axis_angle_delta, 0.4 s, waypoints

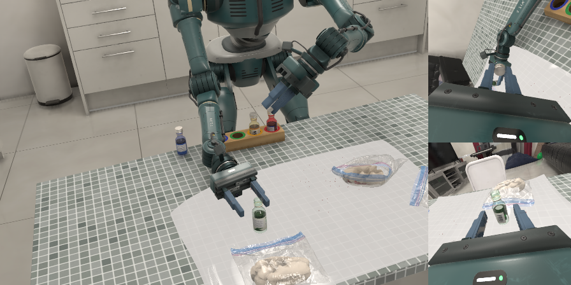R 742 -193 52, 94 26 -22, 26 -96 -1, 58. L 585 -95 225, 3 -77 -64, -35 59 -73, 23. Base. Camera 1654 -372 745, -87 10 -48, 18 98 -11

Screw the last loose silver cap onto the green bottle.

right position: 2.1 0.6 -0.7; rotation: -0.32 -0.51 -0.80 0.6
left position: 0.0 0.0 0.1; gripper: 0.0
base: 0.0 0.0 0.0
